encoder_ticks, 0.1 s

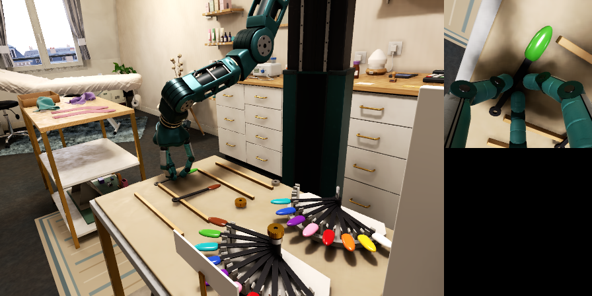R joints 14 24 52 -41 -79 -82, 468 -166 27, 0 0 -100, 22 98 0, 15, tips 0 -16 152, 14 8 153, -13 8 152. Torso joints 818. Base. Camera 942 424 377, -71 -61 -35, -63 77 -6
2202,2321,2642,1582,1147,1119,15,0,-16,152,14,8,153,-13,8,152,818,0,0,2048

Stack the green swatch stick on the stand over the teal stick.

2202,2322,2639,1582,1149,1121,14,0,-14,152,12,6,153,-12,7,153,818,0,0,2048
